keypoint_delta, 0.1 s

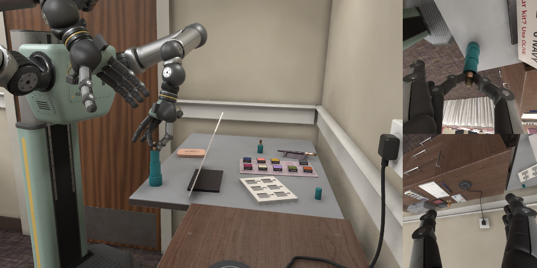R -180 108 707, 56 77 -30, 47 1 88, 126, tips 0 -75 145, 23 74 147, 0 74 147, -23 74 147. L -144 304 1035, -24 95 -20, 78 7 -62, 10, tips 0 14 144, 23 -87 141, 0 -14 145, -23 -79 145. Base. Camera 440, 0 25 97, 100 -1 0

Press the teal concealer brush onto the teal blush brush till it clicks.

R500499500500500500500500500 L499493500492500506507501494t500490497i500500500m500516494r500500500 B500500500
